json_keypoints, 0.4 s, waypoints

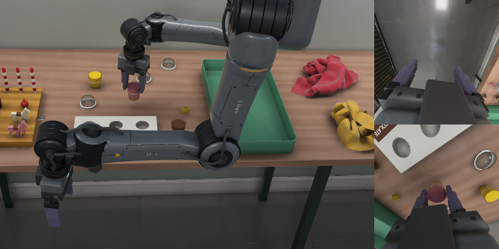R 360 -264 90, 0 0 -100, 99 -17 0, 48. L 438 336 160, 0 0 -100, 0 -100 0, 94. Base. Camera 135 1137 1132, 2 -76 -64, -99 -8 7
{"right": {"points": [360.1, -264.1, 209.6, 326.5, -258.1, 89.7, 393.2, -269.7, 89.5]}, "left": {"points": [437.9, 335.6, 280.1, 437.9, 278.7, 160.1, 437.9, 392.7, 160.1]}, "base": [0.0, 0.0, 0.000]}

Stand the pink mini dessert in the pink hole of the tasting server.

{"right": {"points": [460.7, -136.4, 229.1, 427.6, -130.3, 109.2, 493.6, -141.6, 109.1]}, "left": {"points": [438.1, 335.8, 280.2, 438.2, 278.8, 160.2, 438.1, 392.8, 160.2]}, "base": [0.0, 0.1, 0.000]}
